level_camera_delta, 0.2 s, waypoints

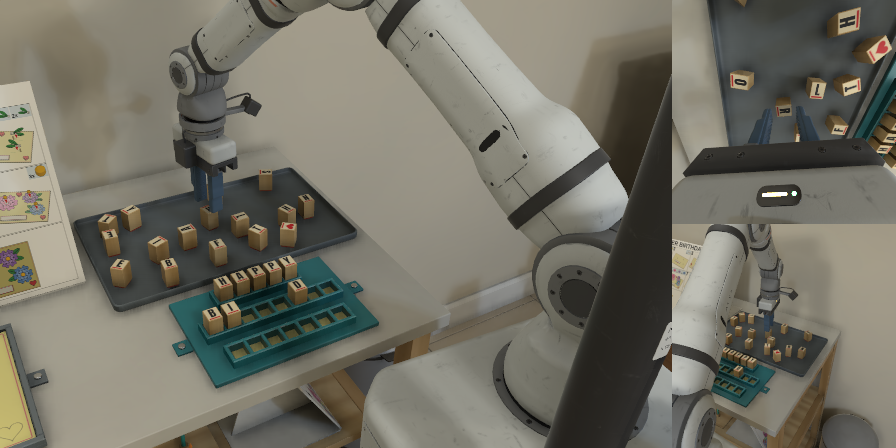R -181 610 949, 0 100 -1, 68 -1 -74, 34. Base. Camera 670, 3 57 82, 100 -5 0

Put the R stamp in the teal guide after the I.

R500506500500500500500 B500500500
